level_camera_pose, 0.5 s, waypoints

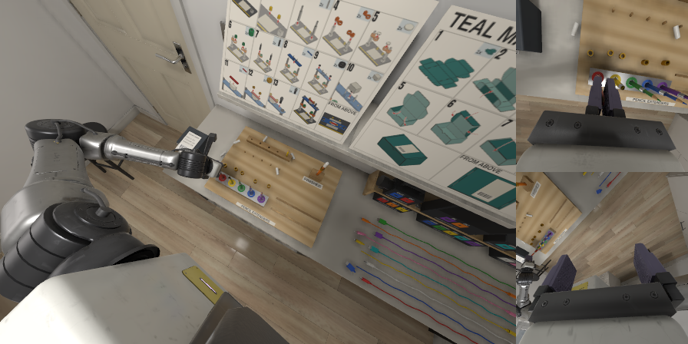R 348 218 -143, 0 100 0, 50 0 -87, 94. L -164 632 272, 20 91 37, 87 0 -49, 6. Base. Head 37 69. Camera 813, 0 93 36, 100 0 0
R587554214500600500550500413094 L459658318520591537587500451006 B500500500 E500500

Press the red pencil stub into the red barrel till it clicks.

L459660318520591537587500451000
